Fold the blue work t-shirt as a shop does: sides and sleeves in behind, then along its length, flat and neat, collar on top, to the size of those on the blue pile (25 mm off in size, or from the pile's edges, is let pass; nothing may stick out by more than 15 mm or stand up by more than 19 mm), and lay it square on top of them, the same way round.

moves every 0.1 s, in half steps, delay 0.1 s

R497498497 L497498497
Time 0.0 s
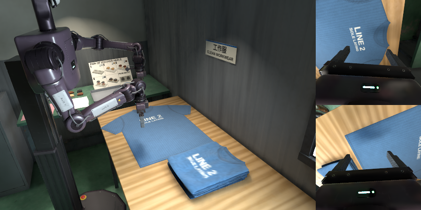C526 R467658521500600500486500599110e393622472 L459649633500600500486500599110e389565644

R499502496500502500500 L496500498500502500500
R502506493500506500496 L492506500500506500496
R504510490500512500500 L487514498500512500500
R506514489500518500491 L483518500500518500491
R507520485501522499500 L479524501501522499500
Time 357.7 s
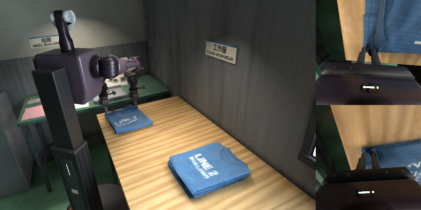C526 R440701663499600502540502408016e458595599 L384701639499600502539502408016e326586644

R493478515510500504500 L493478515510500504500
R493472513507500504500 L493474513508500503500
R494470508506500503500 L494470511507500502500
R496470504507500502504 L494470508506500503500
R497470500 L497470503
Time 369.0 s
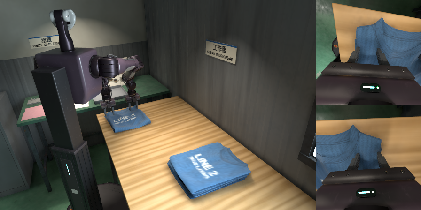C526 R436707659500600500590500543050e456595600 L390707638500600501590500543050e327600641

R500504497
L499500499
R500504497
L500502500
hold
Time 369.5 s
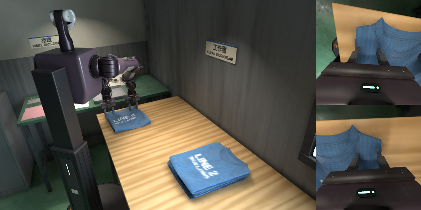C526 R436708659500600500590500543050e456595600 L390707638500600501590500543050e327601641

R502504496
hold
R500506497 L499502499
hold
R502504496
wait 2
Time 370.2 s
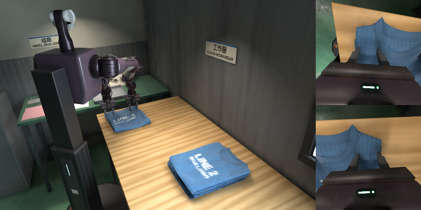C526 R436708659500600500590500543050e456595600 L390708638500600501590500543050e327601641

R500504497499500499494 L500502500500500500494
R499504496 L501502499
R497504494500500500490 L503502500499500501490
R496506496500500500490 L504502502
R496506496500500500494 L503502500500500500497
R494504494 L503502500
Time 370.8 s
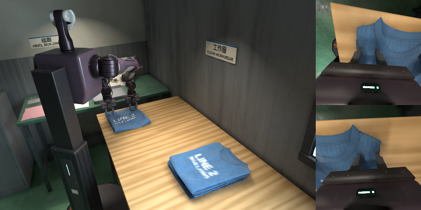C526 R436708659500600500590500543037e455595600 L391708638500600500590500543037e328601641

R496504493500500500496 L503504500500500500495
R494506494 L504502502
R494506494500500500495 L503502500500500500496
R493504493 L504504502
R494504494500500500496 L503504500501500501495
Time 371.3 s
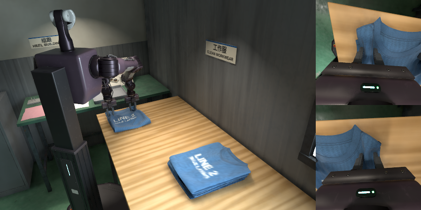C526 R435708658500600500590500543029e455595600 L392708639500600500590500543029e329601641

R494506494 L504502502
R494506494500498500495 L503504500500500500496
R493506493 L503504500
R493506493500500500490 L503504500500500500490
R492506491500500500490 L506502500500500500490
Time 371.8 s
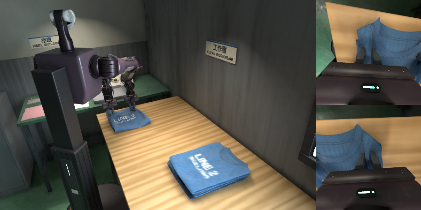C526 R434708658500600500590500543015e455595600 L393708639500600501590500543015e330601641

R493506493500500500494 L506504500499500501494
R494506494499500501494 L504504502500500500494
L501504499500500500494
hold
hold
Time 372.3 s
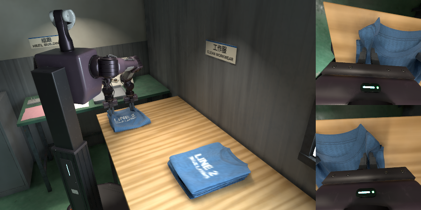C526 R433708657500600500590500543006e455595600 L394708640500600500590500543011e331601641

L500502500
L499502499
hold
hold
L499504499500500500497
L499504499500500500497
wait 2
L499504499500500500497
hold
L499502499500498500497
hold
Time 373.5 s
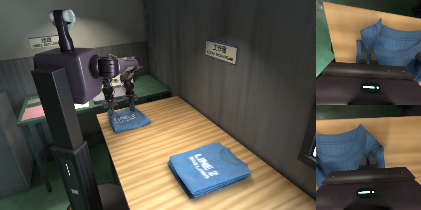C526 R433708657500600500590500543006e455595600 L394708640500600500590500543008e331601641

L499504499500500500500
hold
R497506494501500501497
hold
hold
hold
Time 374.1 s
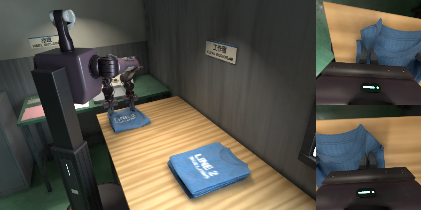C526 R433708657500600501590500543006e456595600 L394708640500600500590500543008e330601641

hold
hold
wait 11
R499506496499500499515 L499502499500500500508
R499504496499500499511
hold
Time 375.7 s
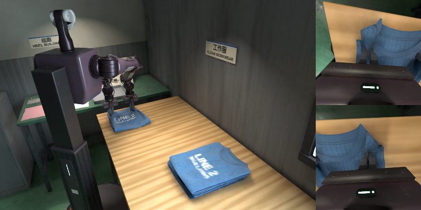C526 R433708657501600500590499543005e455595600 L394708640500600500590500543008e330601641

R499504496 L499500499
R499502496 L499500499500500500506
L499502499
R501502499500500503510 L496502496500500500505
R504502499 L494500494
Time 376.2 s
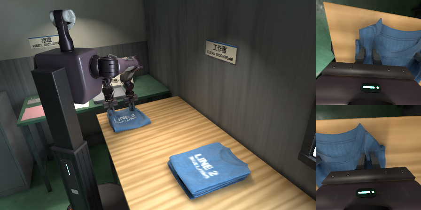C526 R433708657500600500590500543016e456595600 L394708639500600500590500543026e330601641

R504502499500500500515 L494500497500500500505
R506502500 L494500497
R506502500500500500512 L496500496500500500505
R504502499 L493500496
R504502499500500500505 L493500496500500500505
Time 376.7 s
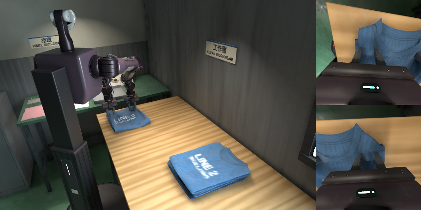C526 R434708658500600500590500543036e455595600 L393707639500600500590500543036e328601641

R507502499 L493500496
R504502499500500500505 L496500496500500500505
R506502500 L494500494
R504502499500500500505 L494500494500500500506
R507500499 L494500494
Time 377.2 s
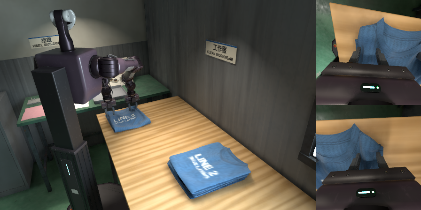C526 R436708659500600500590500543050e455595600 L391707638500600500590500543051e327601641

R504500499 L496500496
R504502499
hold
L499498499
hold
hold
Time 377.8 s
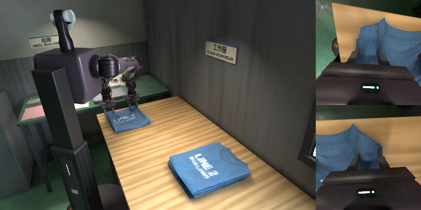C526 R436708659500600500590501543051e455595600 L390707638500600500590500543051e326601641

hold
R503498497 L499496499
R503492497 L499492499
R500488497 L501486499
R500484497 L501482499
R500480497 L500482497
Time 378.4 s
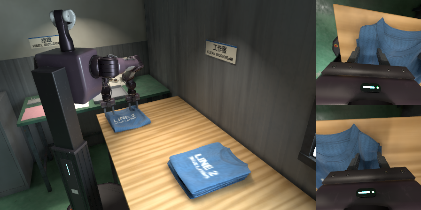C526 R437706659500600500590500543051e457594600 L390705638500600500590500543051e326599642

R500478497 L499482496
R499480496 L500480497
R499482496 L500482497
R500484497 L499486499
R500488497 L499488499
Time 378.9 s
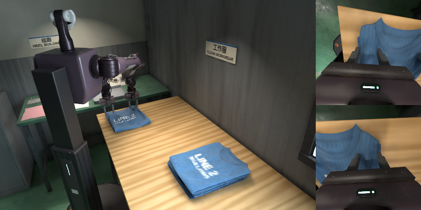C526 R437701659500600500590500543051e459590599 L390700638500600500590500543051e324597642

hold
hold
R500498497
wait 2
R503498500 L497498497
R507500502500500503504 L493500496501500499500
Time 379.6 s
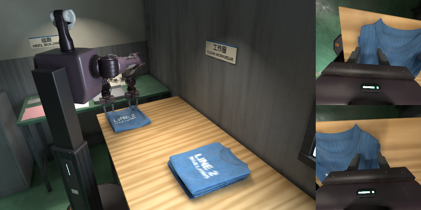C526 R437700659500600500590500543051e459590600 L390699638500600500590500543051e324597642

R510500504498500504500 L490500496503500497500
R514500506498500504500 L486502494503500494504
R514500506497500506500 L485502493503500494500
R514502506497500506500 L485504493503500494500
R511502506498500507500 L487506495504500493500
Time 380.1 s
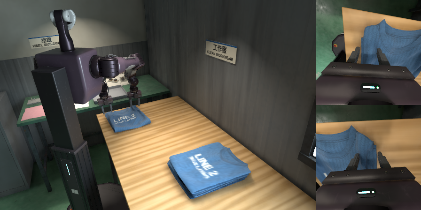C526 R441701661495600497590506543055e457592600 L387700637505600503590495543055e318597642

R508502503498500507500 L493506496504500493500
R504502499497500506503 L494506497503500494500
R500504497 L497506497502500496500
R502508496499500501500 L499510499
R502510496 L501512499500500500503
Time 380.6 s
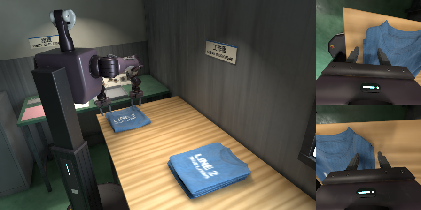C526 R442703662491599495590511543058e455594600 L385703636509599505590490543055e314598641

R499512496501500501496 L501512499
R499514496 L500512497
R502514496 L500514497500500500496
R500512497500500500506 L499514499
R499510496 L499510499
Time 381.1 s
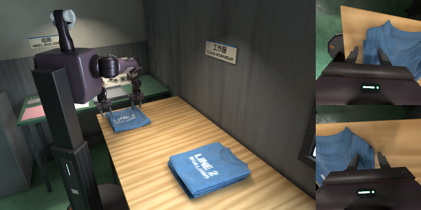C526 R442707663490599496590511543054e452597600 L385707636509599505590490543058e315601641

R500506494 L500506497501500499505
R502502496
L500500497
R500498494
hold
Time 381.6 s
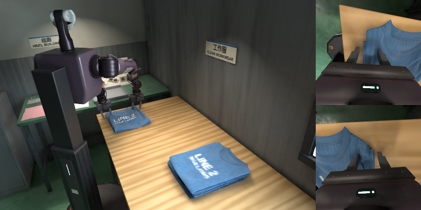C526 R442708662490599495590511543054e452598600 L385708636510599505590489543053e315601640

hold
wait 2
R499502496 L499500499
R499504496
R500504494
R500504494 L500502497
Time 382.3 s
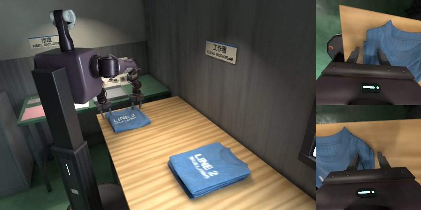C526 R442708662490599495590511543054e451599600 L385708636510599505590489543054e314601640

hold
R499504496
hold
R499504493
L500500500
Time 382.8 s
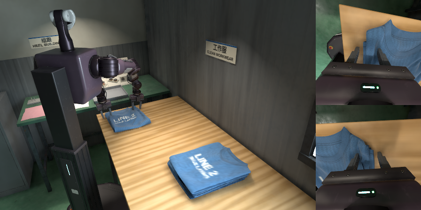C526 R442709662490599495590511543054e451599600 L385708636510599505590489543054e315601640

hold
L501502499
hold
hold
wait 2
R497504494501500499495 L501500499500500500496
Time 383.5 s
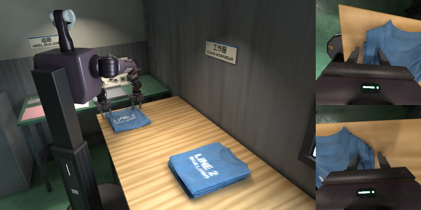C526 R442709662489599495590511543054e451599600 L385708636510599505590489543053e315602640

R496504493500500500500 L503500500
R495504491499500501490 L504500502500500500491
R492504491 L506500500501500499500
R495504491500500500494 L506498500502500496487
R496504493499500501500 L504500502
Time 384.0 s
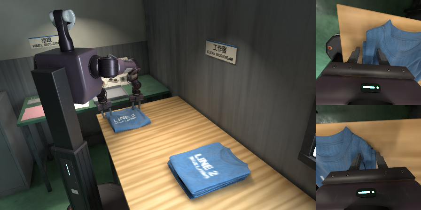C526 R440708662488599495590513543040e451599600 L387708637512599506589487543041e315602640

R497504494499500501494 L504500502501500499493
R496504493499500501500 L504500502501500499500
R496504493500500503496 L503500500501500499497
R495504491500500503500 L503500500502500496500
R496504493500500503496 L503500500502500496496
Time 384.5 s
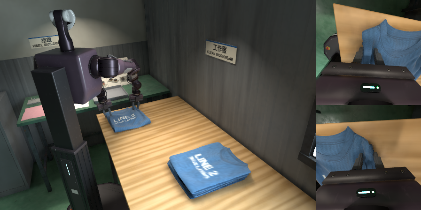C526 R440708661486599494589516542031e451600600 L388708637514599507589484542031e314602640

R495504491497498503500 L504500502502500496500
R495504491497498503494 L506502500502500496495
R495504491498500504500 L506500500502500496500
R496504493497500506496 L504500499503500494496
R495504491497500506500 L506502500503500494500
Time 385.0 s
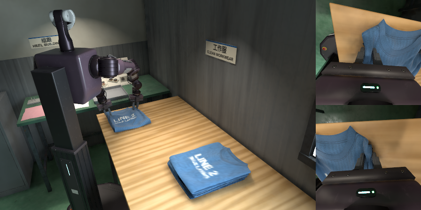C526 R438708661481598491588521542020e448601600 L389708638518598509588480542020e312602640

R495502491497500506490 L504502502504500493490
R493502490496500510490 L504500502504500490490
R495504491496500510494 L504502499503500492494
R495504491498500504494 L501502499502500496495
R497504491 L501500499501500499495
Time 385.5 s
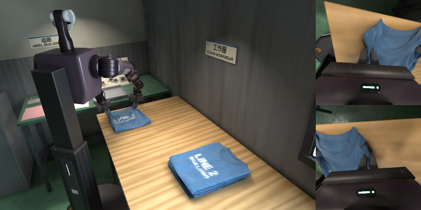C526 R437708661475596488587527541007e445603601 L390708639525596512587472541011e308602639

L501502499
hold
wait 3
L500502497499500501497
hold
L500504497500500500497
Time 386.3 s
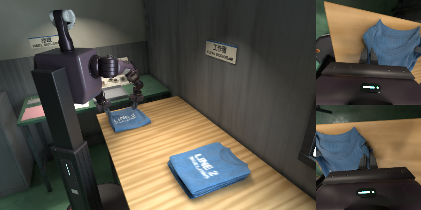C526 R437708661475596489587527541007e445603601 L390708639525596512587472541007e308602639

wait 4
R500504492500500500497
hold
hold
hold
R499504493500500500497
hold
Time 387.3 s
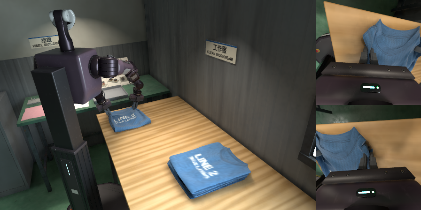C526 R437708661475596489587528541007e445603600 L390708639525596513587472541007e308602639

hold
R499500490 L500498497500500503500
R500492489503500500500 L502490496503500503500
R500484489506500503500 L503482494506500503500
R500476489507500504497 L503474494507500504500
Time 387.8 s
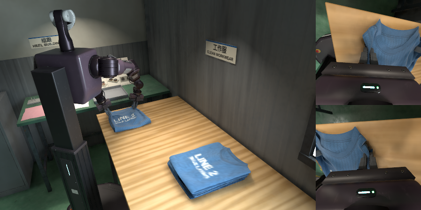C526 R437706660474596490586528542006e452600600 L390706638524596515587472541007e308602639

R502470490510500504500 L503470494508500506500
R503468492510500504500 L503470494510500504500
R502470493508500503500 L503470494508500503500
R499470493507500504500 L500472494508500503500
R500470494508500506500 L500472494508500503500
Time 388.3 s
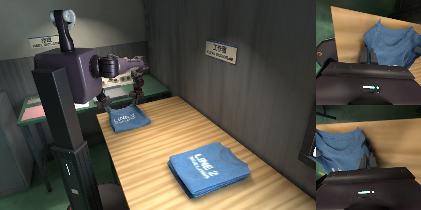C526 R438698659470595498585527544006e468594594 L390698637520595522588472538007e310599640

R502472493507500504500 L502472496507500504500
R500476494506500503500 L502478496507500504500
R502482496506498503500 L500484497
hold
R497496497 L500496497501500501500
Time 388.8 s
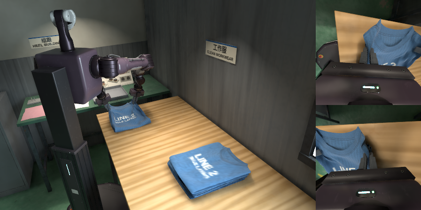C526 R438693658468595503584527546006e474591590 L391693637518595527589473537007e313597641

hold
hold
hold
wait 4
R500492500501502501500 L499494499501500499500
R501486501 L497488497503498497500
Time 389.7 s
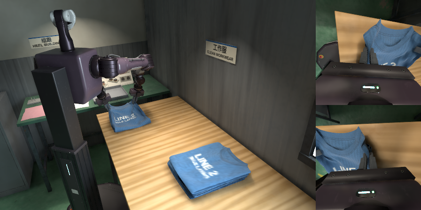C526 R438693658467594504585528546006e475591590 L391693637517595527589473537007e313597641

R501482499504500502500 L497482497504498499500
R499482496504500502500 L499482499506500500500
R500480494506500503500 L500480494506502503500
R500476494506500503500 L500476494507500504500
R502472493508500503500 L500472494508500503500e522484506
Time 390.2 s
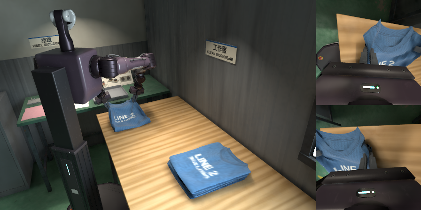C526 R438688658466594507584527546006e478589588 L391688636517593531589472536007e314596642

R502468493508500503500 L502470493508500503500
R500464492507500504500 L502466493507500504500
R499462493508500506500 L500462492508500506500e534474509
R502460493510500504500 L500458492510500504500e544458508
R503456492510500504500 L500456492510500504500e547448505
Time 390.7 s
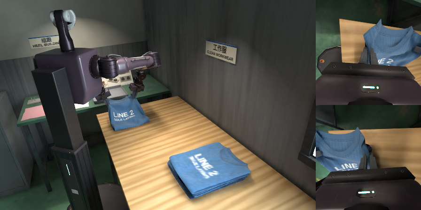C526 R439678657462591516583526549006e487585579 L391678635513591540590472533007e324588644

R502454490510500504500 L500456492510500504500e547446502
R500456492510498504500 L502456490510500504500e551442501
R500456492507498504500 L502456490508500506500e550440494
R500454492507500504500 L500456492508500506500e544442491
R500454492510500504500 L500454494510500504500e538444488
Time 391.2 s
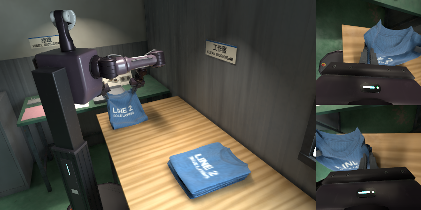C526 R440666655458588523582525551006e493581571 L392666633509587548591474531007e338572643

R500452492510502504500 L500452492508500503500e534438484
R500452489507502504500 L500452492507502504500e530436479
R503452489507502504500 L500452494508504506500e526436478
R503452489508502503500 L499452496508504503500e522440474
R502452490508504503500 L497452494508504503500e515438472
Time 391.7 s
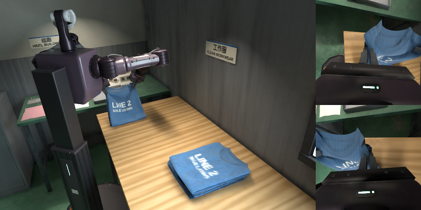C526 R441653652456584532582524551006e498577562 L393652632507583555593474527007e346554637

R502454487508504503500 L497454494507504504500e511438471
R503454486506504503500 L500454494506504503500e505440468
R502454487506504503500 L500454494506504503500e499442467
R502456487504504502500 L499458496504506502500e495444466
R503458486504506502500 L499460496504508502500e488446467
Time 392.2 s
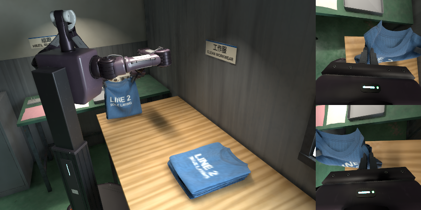C526 R442640649455581539584523549006e501575553 L393640631507580559595476521007e348537627

R503460483503508500500 L499460496504508502500e484450469
R505462479503510500500 L500460497503510500500e475456471
R506460478501512501500 L499460499501512501500e463474491
R506462475501514501500 L497462500501516501500
R506464475503516500500 L499464501501518499500
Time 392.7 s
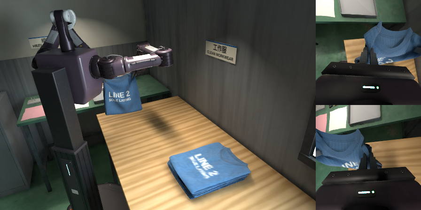C526 R445630644459579545589523540006e504573544 L394629630513579560597477510007e340527622

R505466473503516500500 L500468503501516499500
R506468472500516500500 L500470503503516500500
R506472472500516500500 L500472503503518500500
R502476473503518500500 L500474503503518500500
R502478473501518499500 L498478504503518500500
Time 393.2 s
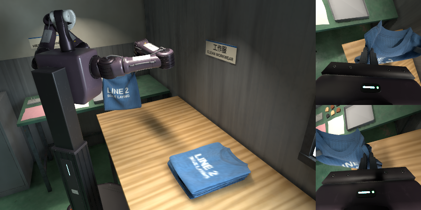C526 R447622636467578553594523525006e505573534 L394622632523578558597476494007e328525622

R502478473500516500500 L498480504503518500500
R501480475500516500500 L500480506500516500500
R499484476500516500500 L501482504500516500500
R499486479501516499500 L500486506501516499500
R499488479501514499500 L498488504501514499500
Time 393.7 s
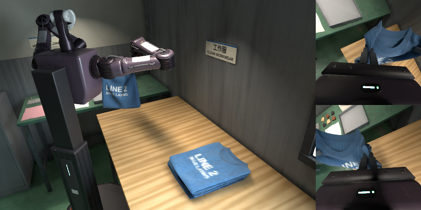C526 R448617630476578558597522510006e504572528 L395617634532577555595476478007e315527623

R498490480500514500500 L498490504500512500500
R498490483500512500500 L500492503500512500500
R497492486500510500500 L500494503500510500500
R497496489500508500500 L500496503501508499500
R496496490500506500500 L500496500501508499500
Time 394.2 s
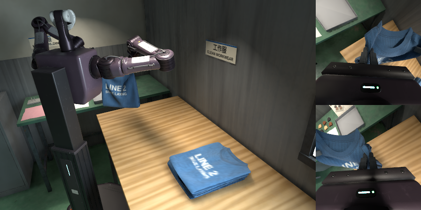C526 R448615626482577561597522500006e504572526 L396615635538577552592476469007e308530624

R497496491500506500500 L499496499500506500500
hold
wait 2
R497498497
R497498497
L494498497
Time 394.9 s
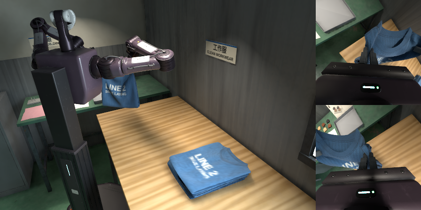C526 R448615625483577561597523498006e504572525 L396615635539577551591476466007e307530625

hold
L496498498
hold
hold
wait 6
B499497496
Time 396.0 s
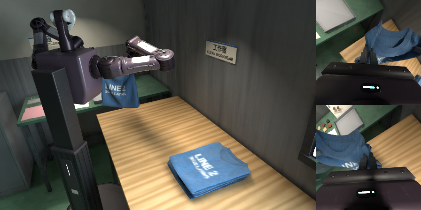C526 R448615625483577561597523498006e504572525 L396615635539577551591476466007e306530624

B497492488
B494486479
L504498493 B491480469
B488474459
B485468451
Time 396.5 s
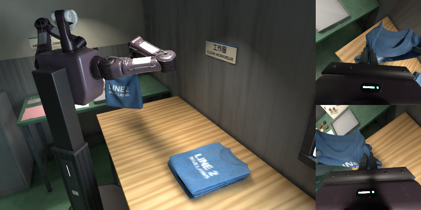C526 R459615614488578562597522490006e510572505 L408615628543577547588476459007e322530623

L502498493501500501500 B482464444
L500498494 B480460438
B479457432
L497496497500500500497 B478455428
B476453425
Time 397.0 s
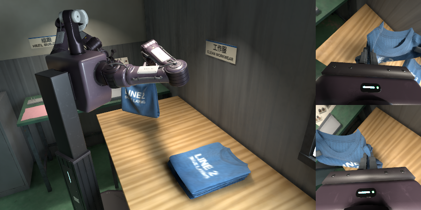C526 R492615572503577563592523468006e515572453 L446615598552577536576477440007e362530613

L497498497 B475451423
B475450421
B475451422
B475452424
B477454427
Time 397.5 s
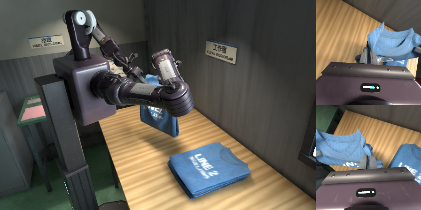C526 R517615509522577560578523442006e503572390 L481615548560577519555477420006e406530588

B479457432
B480460437
B482464443
B485469451
B488474459
